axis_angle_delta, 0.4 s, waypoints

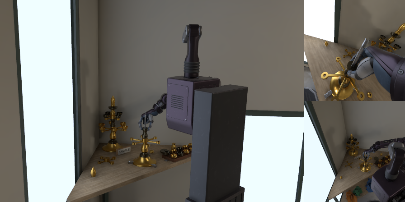R 459 -124 200, -19 33 -93, 86 50 0, 23, tips 12 21 104, 20 57 105, 5 57 105, -8 36 47, -19 35 42. Base. Camera -804 1033 704, 71 -68 -20, -69 -73 2

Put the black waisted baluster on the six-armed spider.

position: 0.0 0.0 -0.8; rotation: -0.17 -0.61 -0.78 0.1; gripper: 3.1; thumb: 0.0 -0.5 0.0; index: 0.0 0.5 0.0; middle: 0.0 0.5 0.0; ring: 0.0 0.0 0.0; little: 0.0 0.0 0.0
base: 0.0 0.0 0.0
